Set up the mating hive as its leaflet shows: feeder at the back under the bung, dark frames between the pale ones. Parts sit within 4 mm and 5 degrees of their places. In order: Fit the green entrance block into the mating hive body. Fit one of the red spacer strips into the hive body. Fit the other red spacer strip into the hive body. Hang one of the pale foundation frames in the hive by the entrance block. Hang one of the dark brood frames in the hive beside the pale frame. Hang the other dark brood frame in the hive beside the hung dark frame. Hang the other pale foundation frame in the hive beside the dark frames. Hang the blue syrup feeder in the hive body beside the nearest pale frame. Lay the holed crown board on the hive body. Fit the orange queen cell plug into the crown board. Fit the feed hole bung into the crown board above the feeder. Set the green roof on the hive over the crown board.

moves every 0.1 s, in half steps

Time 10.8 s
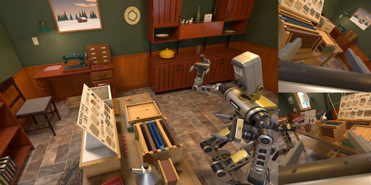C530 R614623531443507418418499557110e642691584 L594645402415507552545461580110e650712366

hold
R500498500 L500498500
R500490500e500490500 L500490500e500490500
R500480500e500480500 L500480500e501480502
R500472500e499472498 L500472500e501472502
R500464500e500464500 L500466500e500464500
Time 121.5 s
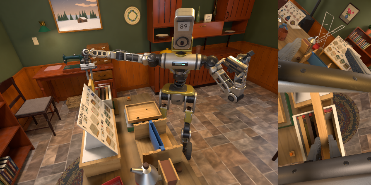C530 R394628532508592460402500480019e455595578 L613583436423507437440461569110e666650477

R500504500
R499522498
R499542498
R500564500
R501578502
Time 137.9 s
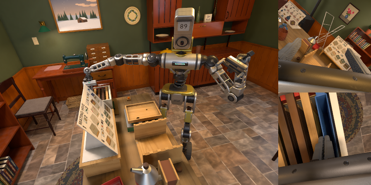C530 R390666530508593463402501479002e453602572 L613583436423507437440461569110e666650477

R499500498500500500510
R497500500500500500506
hold
hold
hold
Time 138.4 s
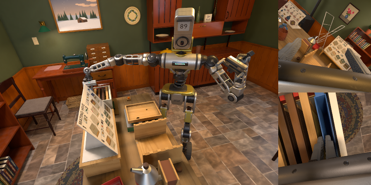C530 R390666530508593463402501479007e453603571 L613583436423507437440461569110e666650477

hold
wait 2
R500478500
R502454496
R514436482
R528434464501500502505
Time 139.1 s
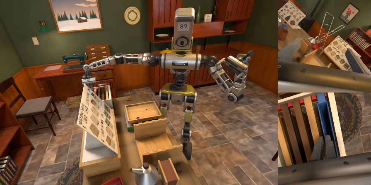C530 R391658528508593463402500479007e454600574 L613583436423507437440461569110e666650477

R547448449504502505500e510476537
R560466436503502508508
R569484432505502511500
R576498435507502512504
R580508437505504514500
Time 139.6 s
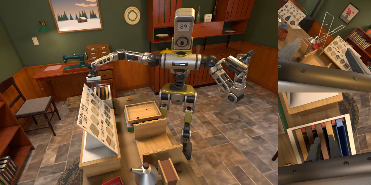C530 R407650512499595468402493481020e457594582 L613583436423507437440461569110e666650477

R582512440504504512504
R586516442500502507500
R587520446498500501504
R591524451496500495500
R593528454494500492500
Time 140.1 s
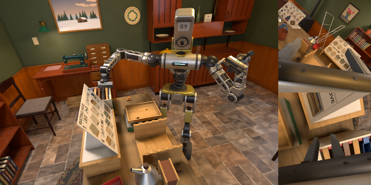C530 R431655497494595468402488483028e457592582 L613583436423507437440461569110e666650477

R594534459493498488500
R595538463492498486500
R592542467494498485500
R590548474495498486500
R583556479496498491500
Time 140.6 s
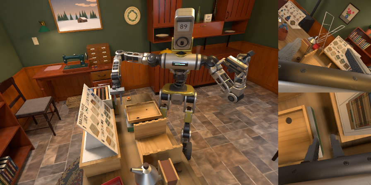C530 R456666487505593463402498482028e455596578 L613583436423507437440461569110e666650477

R571562485
R550556491499500498500
R528542494
R512524499
hold
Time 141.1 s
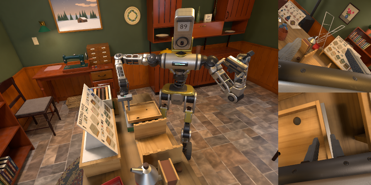C530 R468678485507592462402500482028e454602573 L613583436423507437440461569110e666650477

hold
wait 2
R498508501
R497518502502498499500
R500524503
R500524500
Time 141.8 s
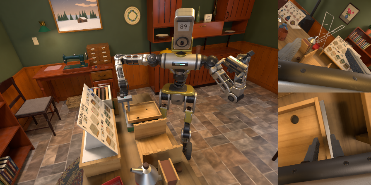C530 R468681485508592462402501481028e453603572 L613583436423507437440461569110e666650477

R500522500
R500520500
R500512500
hold
hold
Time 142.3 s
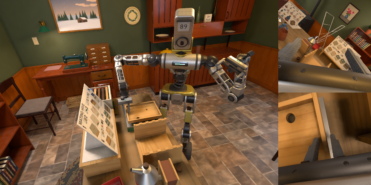C530 R468686485508592462402501481028e453604571 L613583436423507437440461569110e666650477

R500500500500500500472
hold
hold
hold
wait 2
R500478500
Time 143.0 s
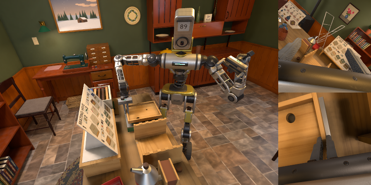C530 R468686485508592462402501481010e453604571 L613583436423507437440461569110e666650477

R500452500
R502422499
R500404500
R500398500
R502404499
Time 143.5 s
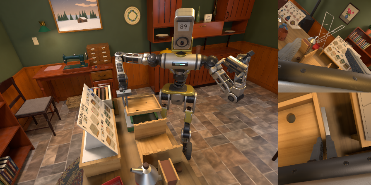C530 R467665486507592462402500480010e455598576 L613583436423507437440461569110e666650477

R502424499e503492515
R502446499e501502509
R502472499
hold
hold
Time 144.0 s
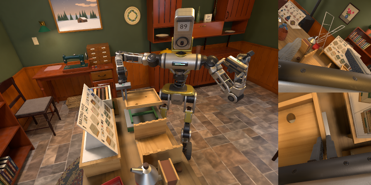C530 R467653485507592462402500481010e455597578 L613583436423507437440461569110e666650477

hold
R501498502499500496500 B500500501
B500500508
B500500521
R502500499 L503500500 B500500535
R503498498 B500500548
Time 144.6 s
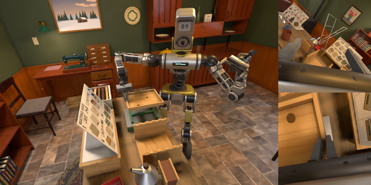C530 R471653479510592462403500475010e454597570 L620583438427507432436461566110e670650482

B500500559
R502498499 B500500567
L503500500 B500500571
B500500572
B500500570
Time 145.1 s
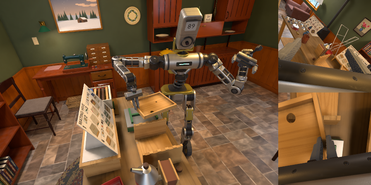C530 R493653453519592466412500452010e453597537 L647583450446507416421461548110e685650506

B500500565
B500500557
B500500546
L497500500 B500500533
B500500518
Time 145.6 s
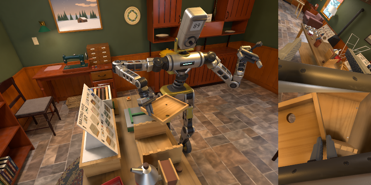C530 R514653437525592471424500435010e458597512 L665583465463507407414461531110e691650527

R500498503 B503500505
R497498502 L499500498 B515500499
B531500499
B544500500
R504502495 B549500500
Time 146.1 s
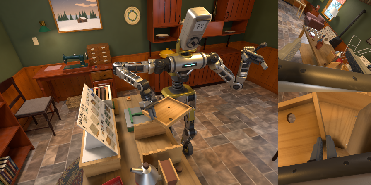C530 R517653426526592471424500435010e461597500 L668583454464507407413461530110e694650517

B546500500
B535500500
B518500500
B504500498
B498500493
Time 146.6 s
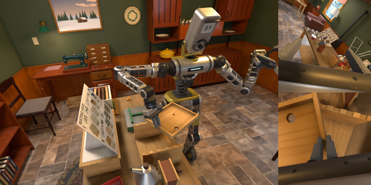C530 R520653410526592471424500435010e464597485 L672583438464507407413461531110e697650501

B498500485
B500500477
R500498500 L499500498 B501500469
L497500500 B500500462
R500498503 B500500456
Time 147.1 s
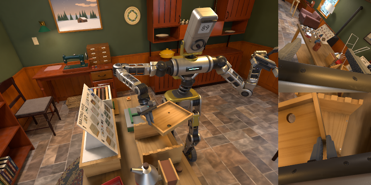C530 R509653418523592468418500443010e461597498 L663583432455507411417461539110e695650491

B500500450
B501500443
B500500438
R498498501 B500500433
B500500429
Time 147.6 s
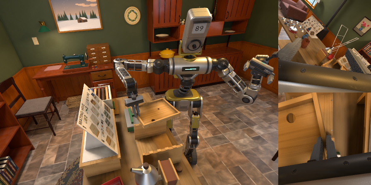C530 R488653438515592464408500462010e458596527 L640583418437507423427461556110e685650469

B500500425
L499500498 B500500422
B500500419
B500500418
B500500417
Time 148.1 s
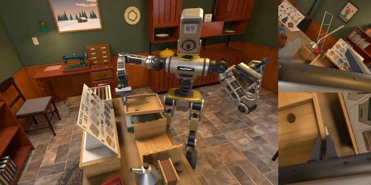C530 R467653472504592461400500491010e465596566 L606583407417507445447461575110e664650443

R501498502500502497500 B500500417
B500500418
R503498500500500497500 B500500419
R502498499 B500500421
B500500423
